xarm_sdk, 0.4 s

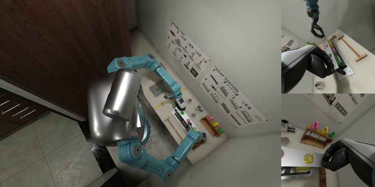R 542 -224 987, 3 0 -100, 99 -15 3, 16, tips 14 32 124, 24 63 125, 6 63 125. L 442 20 987, 2 -2 -100, -50 87 -3, 16, tips 15 -31 124, 24 -62 125, 6 -63 125. Base. Camera 102 -235 2169, 4 34 -94, 98 -18 -2
right.set_servo_cartesian([541.5, -224.0, 986.6, 178.2, -0.4, 81.2])
right.set_gripper_position(146)
right.move_thumb(14.1, 31.7, 123.9)
right.move_index(23.6, 63.3, 124.7)
right.move_middle(6.2, 63.1, 124.6)
left.set_servo_cartesian([441.6, 20.3, 986.6, -178.6, 0.2, -149.9])
left.set_gripper_position(145)
left.move_thumb(15.2, -31.0, 123.7)
left.move_index(23.5, -62.1, 124.7)
left.move_middle(6.2, -62.7, 124.8)
base.move(0.0, 0.0, 0.0)

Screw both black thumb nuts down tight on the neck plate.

right.set_servo_cartesian([542.6, -224.6, 986.5, 178.2, 0.0, 40.0])
right.set_gripper_position(14)
right.move_thumb(17.3, 46.4, 119.1)
right.move_index(22.8, 55.3, 122.0)
right.move_middle(6.2, 55.1, 121.6)
left.set_servo_cartesian([443.0, 20.8, 986.6, -178.3, 0.1, -190.1])
left.set_gripper_position(14)
left.move_thumb(15.3, -45.0, 119.7)
left.move_index(22.6, -56.4, 122.9)
left.move_middle(6.3, -55.2, 122.3)
base.move(-0.1, 0.1, 0.0)
